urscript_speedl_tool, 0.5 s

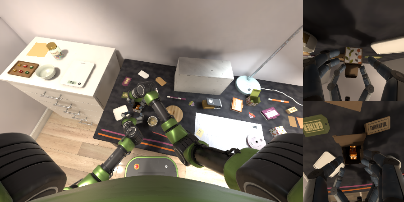R -94 805 399, 0 100 0, 96 0 -27, 45, tips 0 -33 146, 12 32 147, -12 26 147. L -109 832 345, 20 67 72, -96 0 27, 65, tips 0 42 141, 12 -40 141, -12 -40 141. Base. Head 0 62. Camera 874, 0 88 47, 100 0 0

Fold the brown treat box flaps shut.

speedl(in_tool([0.000, 0.000, 0.000, 0.00, 0.00, 0.00]), a=5) # right
rq_move(199) # right
set_thumb([0.000, 0.016, 0.000]) # right
set_index([0.000, -0.016, 0.000]) # right
set_middle([0.000, -0.018, 0.000]) # right
speedl(in_tool([0.000, 0.000, 0.000, 0.00, 0.00, 0.00]), a=5) # left
rq_move(124) # left
set_thumb([0.000, 0.000, 0.000]) # left
set_index([0.000, 0.000, 0.000]) # left
set_middle([0.000, 0.000, 0.000]) # left
set_base([0.000, 0.000, 0.000])
set_head([0.00, 0.00])
